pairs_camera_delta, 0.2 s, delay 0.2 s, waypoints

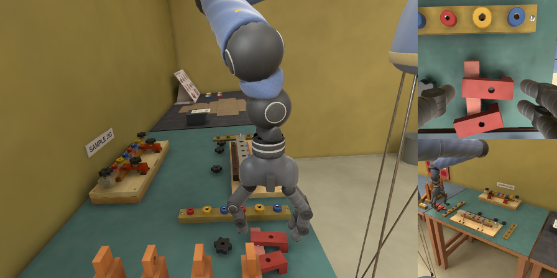R 128 189 502, 9 92 37, 99 -3 -17, 85, tips 0 -54 176, 15 53 178, -15 53 178. Camera 426, -9 -93 -36

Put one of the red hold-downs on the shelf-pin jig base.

position x=+1 y=+5 z=+1 rotation rx=+0.1 ry=-0.4 rz=-0.1 grip=-1 thumb thumb_x=+0 thumb_y=+0 thumb_z=-1 index index_x=+0 index_y=+0 index_z=+0 middle middle_x=+0 middle_y=+0 middle_z=+0
